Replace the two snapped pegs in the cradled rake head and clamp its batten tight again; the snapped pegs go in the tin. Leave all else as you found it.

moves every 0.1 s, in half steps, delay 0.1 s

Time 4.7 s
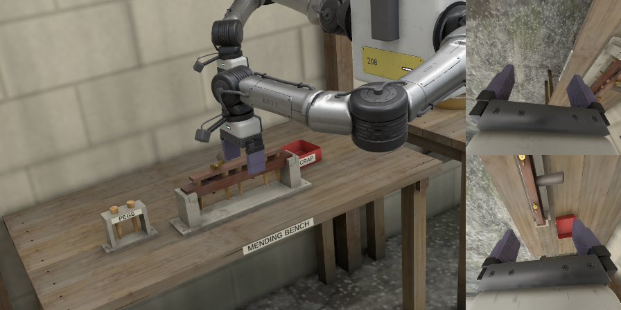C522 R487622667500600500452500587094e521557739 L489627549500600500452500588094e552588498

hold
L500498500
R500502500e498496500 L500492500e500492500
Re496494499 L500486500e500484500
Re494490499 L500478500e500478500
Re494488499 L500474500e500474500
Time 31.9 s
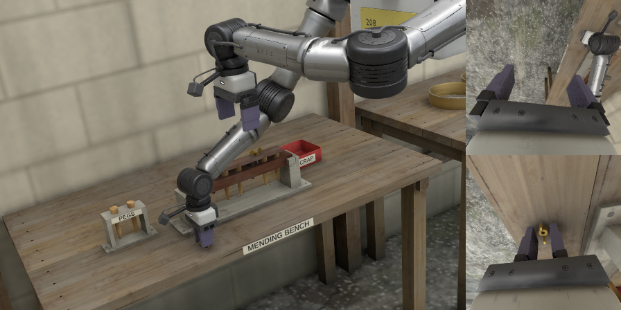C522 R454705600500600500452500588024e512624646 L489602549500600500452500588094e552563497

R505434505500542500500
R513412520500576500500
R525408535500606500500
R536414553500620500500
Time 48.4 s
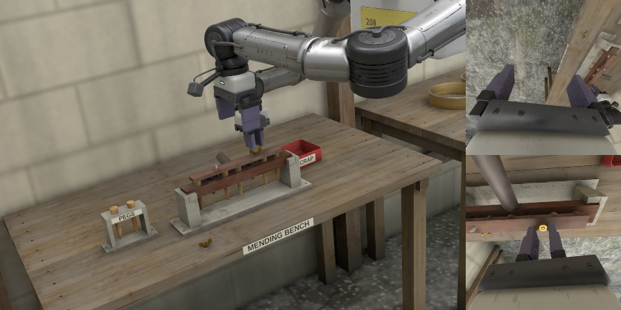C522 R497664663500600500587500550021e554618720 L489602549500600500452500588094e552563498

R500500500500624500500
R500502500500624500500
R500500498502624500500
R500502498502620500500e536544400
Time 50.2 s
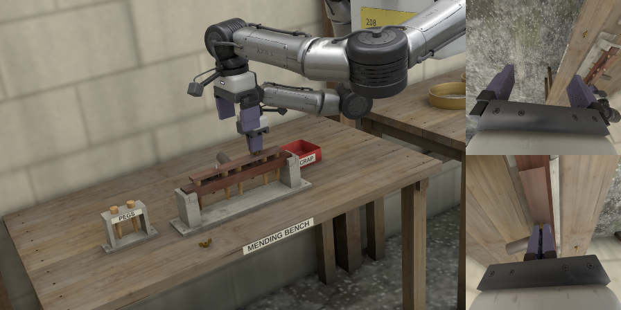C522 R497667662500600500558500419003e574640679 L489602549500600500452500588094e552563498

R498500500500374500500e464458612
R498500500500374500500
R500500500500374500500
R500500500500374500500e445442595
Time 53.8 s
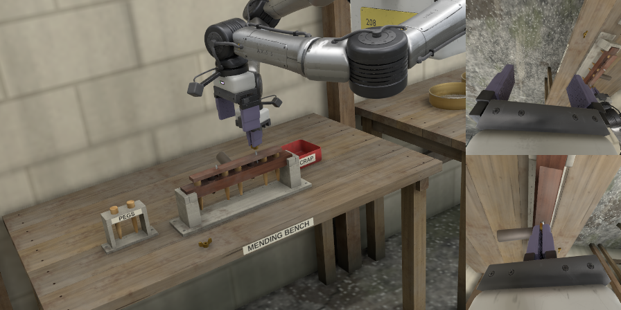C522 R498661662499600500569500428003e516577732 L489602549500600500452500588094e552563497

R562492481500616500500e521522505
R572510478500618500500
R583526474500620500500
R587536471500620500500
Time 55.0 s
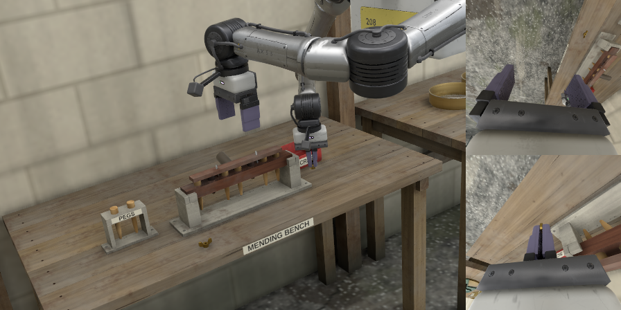C522 R538681650500600500401500516003e554612727 L489602549500600500452500588094e552563498

R512592496500610502500
R504584499500596500500
R498562500500562500500
R498536500500528500521
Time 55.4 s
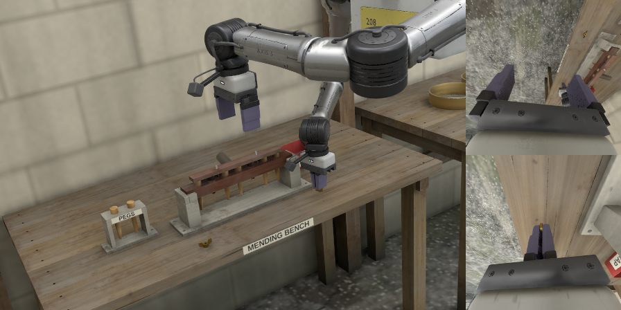C522 R542700649500600500441500581003e576622716 L489602549500600500452500588094e552563498

R498516500
hold
hold
hold
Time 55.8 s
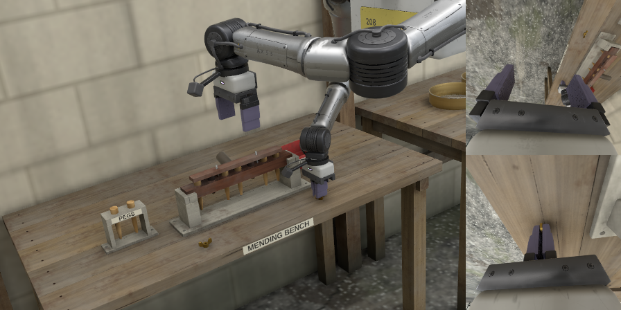C522 R541705649500600500452500588006e579624713 L489602549500600500452500588094e552563498

hold
hold
hold
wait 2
R498474500500500500522
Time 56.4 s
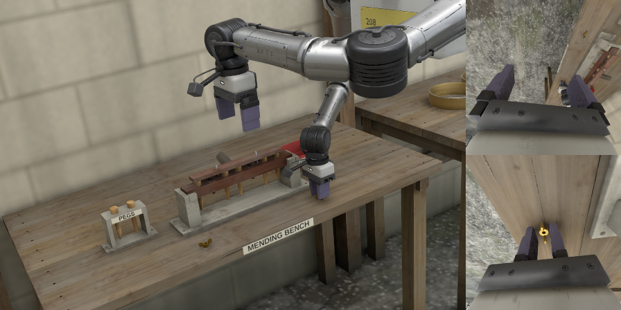C522 R541705648500600500452500588024e579624713 L489602549500600500452500588094e552563498

R498444500
R490418503
R480406503
R464404503
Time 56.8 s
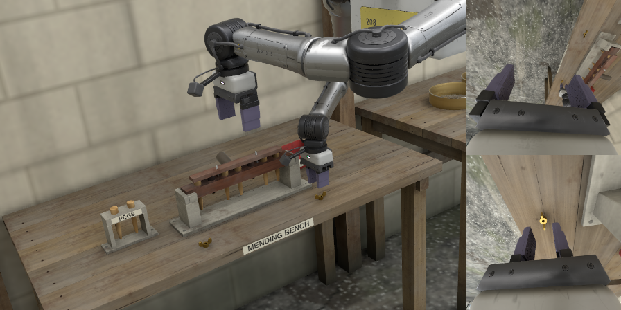C522 R540692649500600500452500588038e578622716 L489602549500600500452500588094e552563498

R450412503
R432424506
R418436508
R408450509
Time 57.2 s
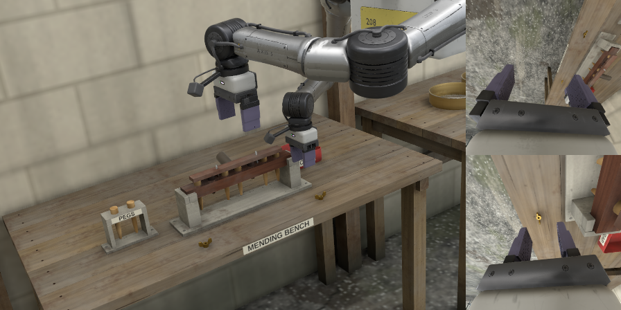C522 R529675650500600499452501588046e571620720 L489602549500600500452500588094e552563497

R404458508
R402464508
R400464508e435504485
R400466508
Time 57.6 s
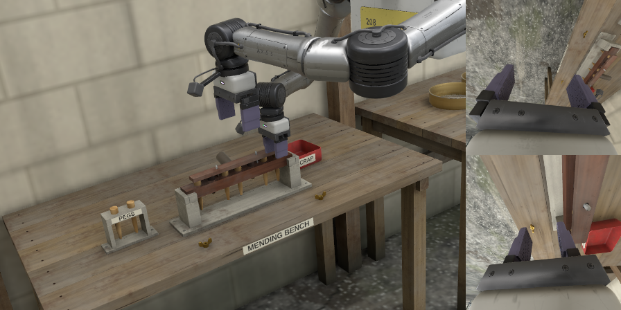C522 R509666651500600500452500588046e557619719 L489602549500600500452500588094e552563498

R402470508
R400480510
R406492509
R434508505
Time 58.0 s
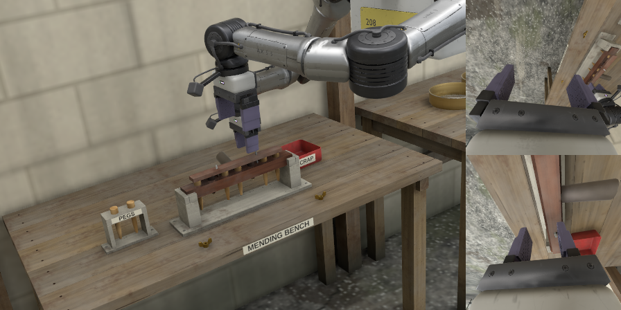C522 R488661653500600500452501588046e543619716 L489602549500600500452500588094e552563498

R466520503
R490520501
hold
hold
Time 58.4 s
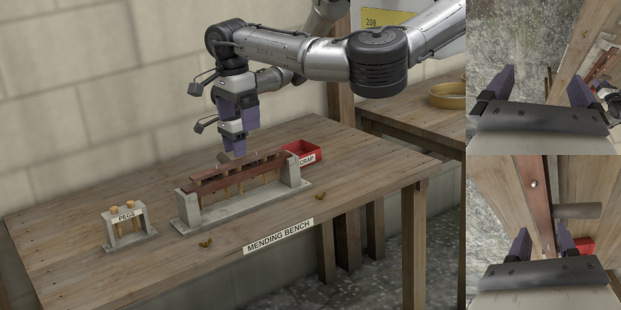C522 R482664654501600500452501588046e538619713 L489602549500600500452500588094e552563497

hold
R500516500
R500534500
R502542500
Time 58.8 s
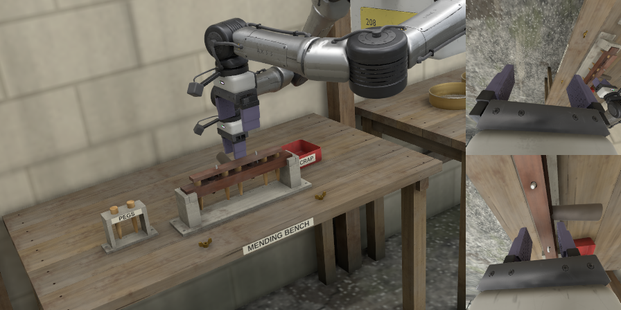C522 R481666654500600500452500588046e538620713 L489602549500600500452500588094e552563497

R502538500500500500460
R500526500500500502460
R500512500500500502460
R500504500
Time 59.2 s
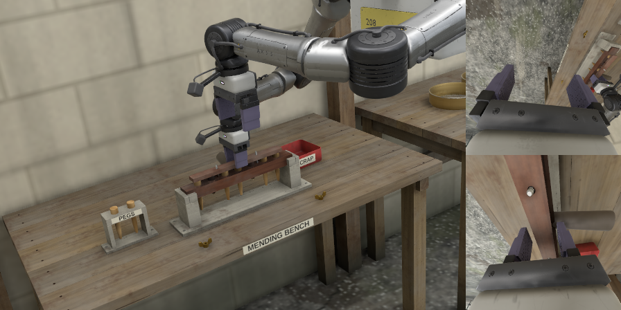C522 R482673654500600500452500588046e540621711 L489602549500600500452500588094e552563498

hold
R500500500500500500463
hold
hold
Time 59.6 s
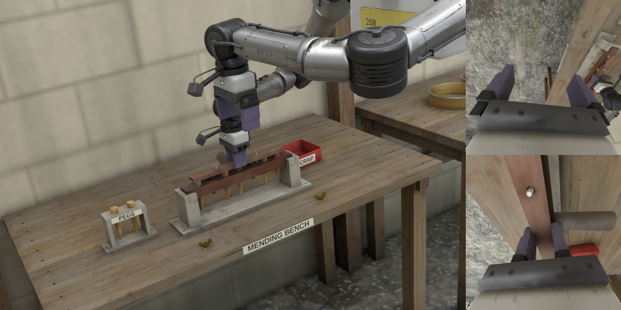C522 R482673654500600500452500588029e540621711 L489602549500600500452500588094e552563498

hold
R498470500
R500442498
R503426492
R511438480
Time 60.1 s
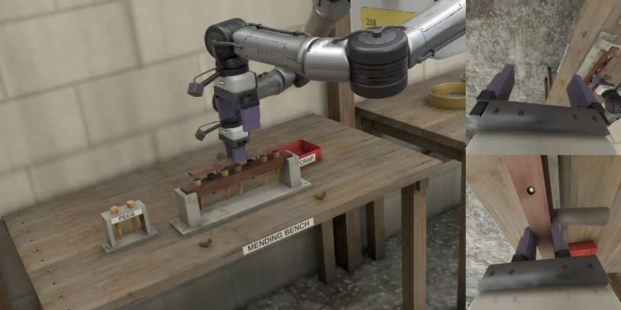C522 R482667654499600500452500588029e539620713 L489602549500600500452500588094e552563497

R521484463
R527534450
R532574443
R532590445
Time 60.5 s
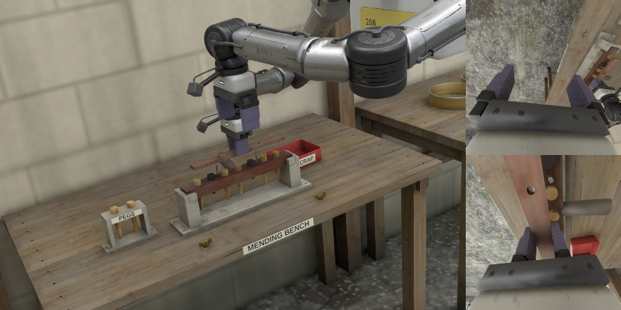C522 R485663647500600500452500588029e538622710 L489602549500600500452500588094e552563498

R531596447
R529596447500500500500
R529596447
R529596449
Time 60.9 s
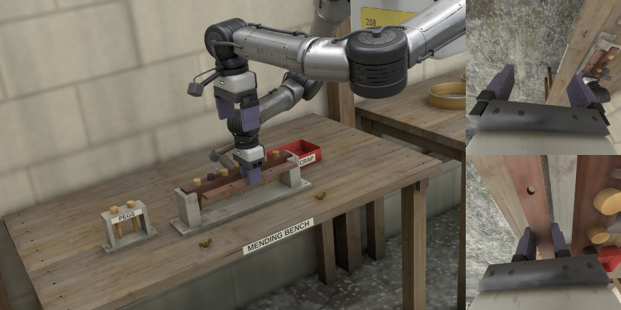C522 R492683636500600500452500588029e543630699 L489602549500600500452500588094e552563498

R526594456
R521586463
R511562478
R505538491500500500515
